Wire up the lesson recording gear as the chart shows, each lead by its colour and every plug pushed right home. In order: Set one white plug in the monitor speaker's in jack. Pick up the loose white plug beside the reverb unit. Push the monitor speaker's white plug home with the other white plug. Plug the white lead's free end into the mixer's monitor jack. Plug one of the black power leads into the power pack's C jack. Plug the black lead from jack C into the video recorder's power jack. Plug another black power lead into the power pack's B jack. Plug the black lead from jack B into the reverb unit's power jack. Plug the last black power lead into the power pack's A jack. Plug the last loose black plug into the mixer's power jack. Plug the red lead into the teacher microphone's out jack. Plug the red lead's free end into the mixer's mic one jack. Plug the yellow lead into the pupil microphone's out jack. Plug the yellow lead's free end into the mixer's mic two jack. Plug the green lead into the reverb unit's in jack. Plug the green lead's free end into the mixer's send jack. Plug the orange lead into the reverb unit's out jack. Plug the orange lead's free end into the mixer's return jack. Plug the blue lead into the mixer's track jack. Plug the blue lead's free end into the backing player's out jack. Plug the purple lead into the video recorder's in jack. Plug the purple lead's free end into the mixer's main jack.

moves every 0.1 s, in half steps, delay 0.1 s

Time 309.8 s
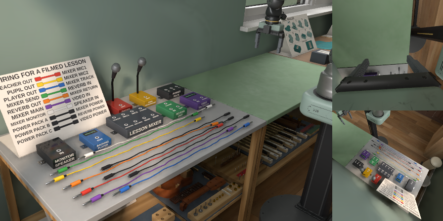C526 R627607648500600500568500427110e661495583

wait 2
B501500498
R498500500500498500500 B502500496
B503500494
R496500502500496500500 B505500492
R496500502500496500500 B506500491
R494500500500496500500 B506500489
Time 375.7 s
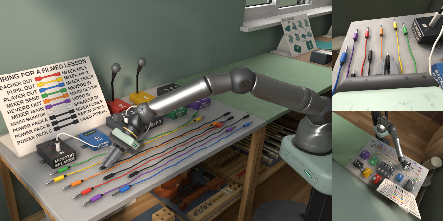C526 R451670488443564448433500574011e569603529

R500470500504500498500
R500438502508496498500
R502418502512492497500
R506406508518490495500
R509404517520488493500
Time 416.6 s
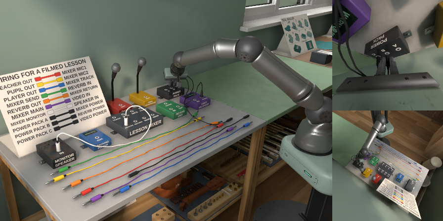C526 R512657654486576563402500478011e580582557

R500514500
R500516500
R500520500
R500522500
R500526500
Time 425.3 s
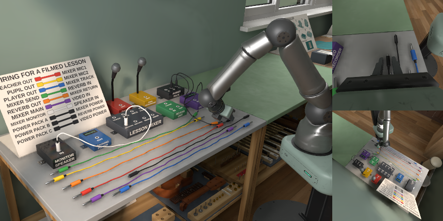C526 R577670584554564554571500429024e600562537

R500506500
hold
hold
R500500500500500500476
hold
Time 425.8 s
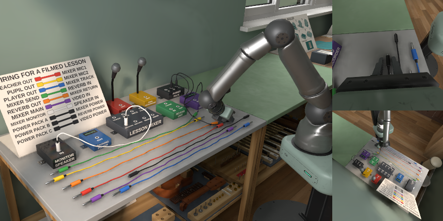C526 R577670584555564554571500429011e599562537

hold
hold
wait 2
R500488500500500502500
R500472500498500504500
R498450500495504512500
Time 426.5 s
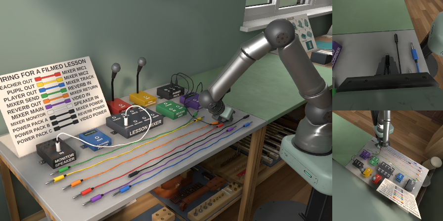C526 R577669584554565554571500429011e602560537

R496434498493508518500
R494424498489510523500
R488420499487512527500
R482420503486512531500
R474424507486512531500
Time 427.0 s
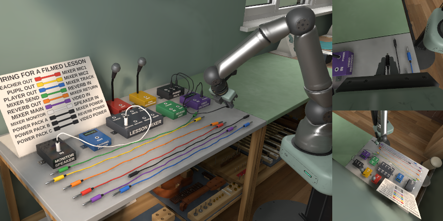C526 R575649584543580543564507423011e623548543

R463430510486512531500
R451436515488512531500
R441444521488512529500
R433452525486512531500
R425466526486512531500
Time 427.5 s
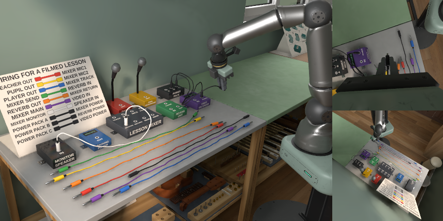C526 R562631588521594528551514415011e631546546

R420474530486512531500
R416484532486512531500
R416492532486512533500
R414498532486512533500
R412498533486512533500
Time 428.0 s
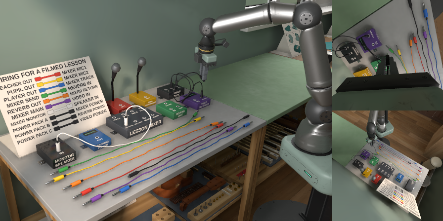C526 R539626596494599513536515408011e621549550

R412500533488512533500
R414502532488512533500
R416510530486512531500
R420520530486512531500
R433540525486512533500
